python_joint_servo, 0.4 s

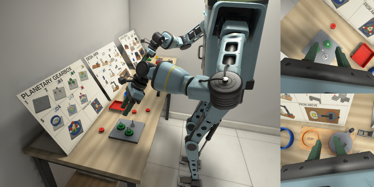R joints 46 31 -52 111 -149 80 37, 483 -118 137, 51 20 -84, 35 -94 -1, 36. L joints 9 65 -14 115 -143 76 60, 409 477 123, 42 24 -87, 48 -88 -1, 50. Torso joints 519. Base. Camera 167 1087 576, 23 -84 -49, -96 -27 0
right.servo_j([0.795, 0.541, -0.914, 1.934, -2.603, 1.403, 0.648])
right.gripper.move(0.036)
left.servo_j([0.163, 1.135, -0.247, 2.009, -2.487, 1.325, 1.053])
left.gripper.move(0.050)
torso.move(0.519)
base.move(0.000, 0.000, 0.000)

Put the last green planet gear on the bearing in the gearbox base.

right.servo_j([0.724, 0.737, -0.796, 1.957, -2.542, 1.347, 0.674])
right.gripper.move(0.041)
left.servo_j([0.164, 1.135, -0.248, 2.009, -2.488, 1.326, 1.053])
